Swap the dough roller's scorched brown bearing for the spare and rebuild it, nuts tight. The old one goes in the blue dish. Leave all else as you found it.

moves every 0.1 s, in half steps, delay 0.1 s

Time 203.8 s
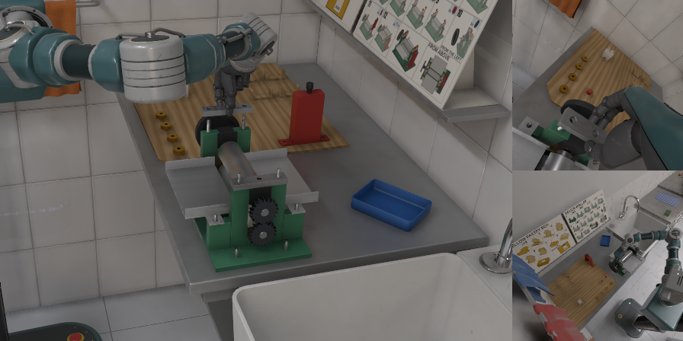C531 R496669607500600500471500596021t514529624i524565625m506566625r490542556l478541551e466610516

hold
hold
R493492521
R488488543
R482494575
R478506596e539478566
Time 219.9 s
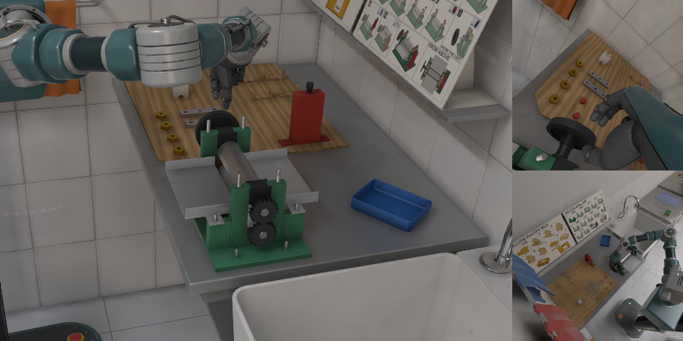C531 R495671617501600501470499595035t515522625i523572626m506572626r490540566l478539559e470608522

R504550466
R500550490
R499542498
R498526501
hold
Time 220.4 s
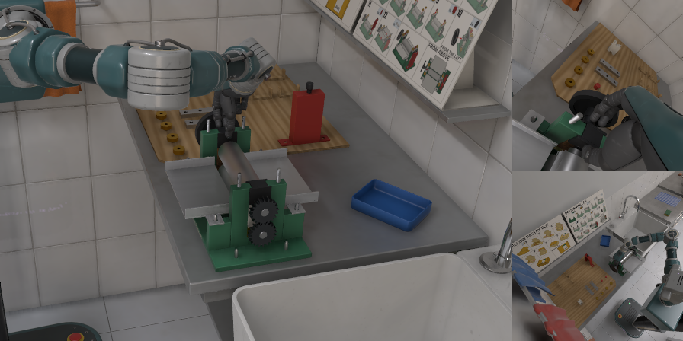C531 R496683608500600500470500595035t515522625i523572626m506572626r490540566l478539559e468614517

hold
hold
Rt500505500i500493500m500494500
hold
Rt500505500i500493500m500494500
Rt499500500i500498500m500494500
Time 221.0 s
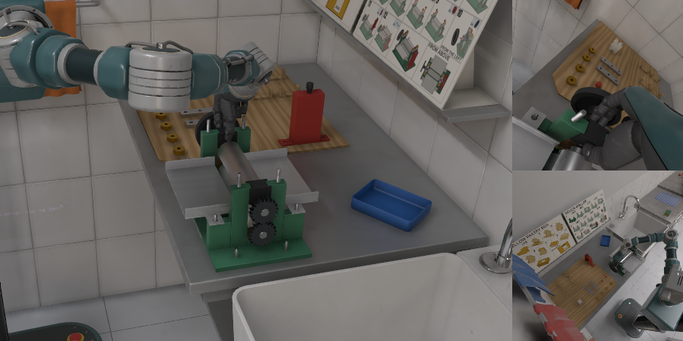C531 R496684608500600500470500595027t515525625i523567626m506568626r490540566l478539559e468615517

Rt500506499i500495499m500497499
Rt501513497i499493498m500496498r500500497l501501498
Rt502519495i499491497m499494497
Rr500500497l501500497
R497490500i499490497m499492497r500500497l501500498
